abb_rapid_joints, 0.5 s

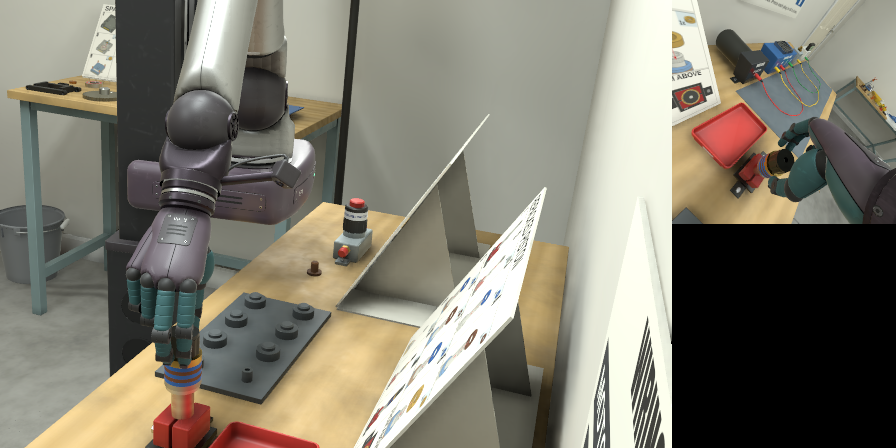R joints 80 29 -5 112 11 3 -8, 119 -498 133, -1 1 -100, 6 -100 -1, 47, tips 15 16 124, 24 78 126, 6 77 126, -10 40 66, -22 39 60. Torso joints 752. Base. Camera 354 -1195 536, -11 93 -34, 99 15 8
MoveAbsJ [79.8,29.0,-5.3,112.2,10.7,2.6,-7.8], vmax, fine, tool0;
g_MoveTo 46.5;
Set_thumb [14.8,16.0,124.4];
Set_index [23.8,77.6,125.9];
Set_middle [6.1,77.5,125.6];
Set_ring [-10.2,39.9,65.8];
Set_little [-21.7,38.7,59.7];
Set_torso [752.2];
Set_base [0.0,0.0,0.0];

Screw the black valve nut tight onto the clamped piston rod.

MoveAbsJ [102.9,30.4,18.1,111.3,11.5,3.8,-27.1], vmax, fine, tool0;
g_MoveTo 46.4;
Set_thumb [14.8,15.4,124.4];
Set_index [23.8,77.4,125.9];
Set_middle [5.8,77.9,125.6];
Set_ring [-10.3,39.8,65.7];
Set_little [-21.1,38.8,59.2];
